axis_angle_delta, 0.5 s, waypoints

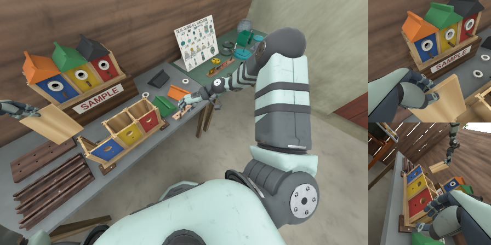R 480 -168 963, 8 33 -94, 19 92 34, 24, tips 13 21 104, 18 58 106, 3 58 105, -10 58 102. L 560 395 1097, -4 -54 -84, -89 -35 27, 5, tips 13 -37 104, 19 -54 106, 3 -53 106, -9 -32 50. Base. Camera 117 -24 1468, 49 -19 -85, -35 -94 0

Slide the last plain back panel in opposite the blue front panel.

right position: 0.0 0.0 0.0; gripper: 2.4; thumb: 0.0 -0.1 0.0; index: 0.0 0.0 0.0; middle: 0.0 0.0 0.0
left position: 3.3 -6.3 -1.8; rotation: -0.58 0.71 -0.41 1.8; gripper: 0.0; thumb: 0.1 -1.7 -0.8; index: -0.1 0.8 -0.2; middle: 0.1 0.8 -0.3; ring: 0.0 0.0 0.0
base: 0.0 0.0 0.0
